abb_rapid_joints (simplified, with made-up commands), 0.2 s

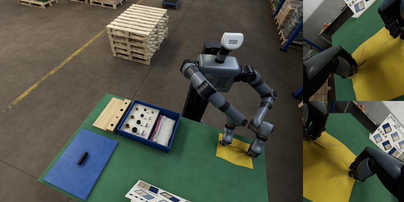R joints 107 9 -111 85 -110 67 -58, 468 115 877, 2 -1 -100, 97 -25 2, 0, tips 16 33 124, 24 48 124, 6 48 124, -13 47 121. L joints 0 57 -19 121 40 -57 20, 517 277 875, 1 0 -100, -94 34 -1, 0, tips 17 -41 123, 24 -57 124, 6 -53 125, -13 -49 121. Torso joints 683. Base. Camera 1079 -400 1985, -65 -5 -76, -11 99 3
T_ROB_R: MoveAbsJ [107.4,8.9,-110.6,85.5,-109.6,66.9,-57.8], v10, fine, tool0;
T_ROB_R: g_MoveTo 0.0;
T_ROB_R: Set_thumb [16.1,33.4,123.7];
T_ROB_R: Set_index [23.6,48.0,124.1];
T_ROB_R: Set_middle [5.6,47.8,123.9];
T_ROB_R: Set_ring [-12.6,47.1,121.0];
T_ROB_L: MoveAbsJ [-0.2,56.8,-19.3,121.1,40.1,-56.7,19.7], v10, fine, tool0;
T_ROB_L: g_MoveTo 0.0;
T_ROB_L: Set_thumb [17.1,-40.9,123.0];
T_ROB_L: Set_index [24.4,-56.9,123.9];
T_ROB_L: Set_middle [5.6,-53.1,124.8];
T_ROB_L: Set_ring [-12.8,-49.3,121.1];
Set_torso [682.8];
Set_base [0.0,0.0,0.0];

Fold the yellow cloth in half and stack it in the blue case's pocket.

T_ROB_R: MoveAbsJ [108.0,9.4,-110.2,86.0,-109.2,67.2,-58.1], v40, fine, tool0;
T_ROB_R: g_MoveTo 0.3;
T_ROB_R: Set_thumb [17.5,43.4,120.9];
T_ROB_R: Set_index [23.5,42.9,122.1];
T_ROB_R: Set_middle [5.6,46.9,123.2];
T_ROB_R: Set_ring [-13.1,47.0,121.1];
T_ROB_L: MoveAbsJ [-0.1,57.1,-18.8,121.8,40.2,-57.5,20.4], v30, fine, tool0;
T_ROB_L: Set_thumb [17.5,-49.1,120.2];
T_ROB_L: Set_index [24.4,-54.8,123.4];
T_ROB_L: Set_middle [5.6,-48.8,123.0];
T_ROB_L: Set_ring [-12.8,-49.2,121.1];
